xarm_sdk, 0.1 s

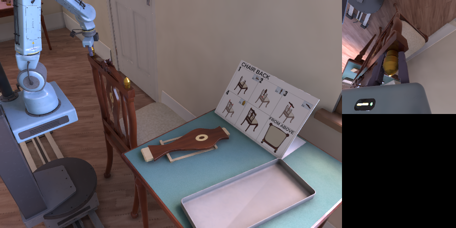R 387 91 981, 0 0 -100, 57 82 0, 28. Base. Camera -69 -1271 1645, 45 64 -62, 81 -58 0
arm.set_servo_cartesian([387.3, 90.7, 981.2, -179.9, 0.1, 145.6])
arm.set_gripper_position(332)
base.move(0.0, 0.0, 0.0)

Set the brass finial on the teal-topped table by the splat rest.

arm.set_servo_cartesian([382.0, 92.6, 982.2, -179.5, -0.5, 171.0])
arm.set_gripper_position(0)
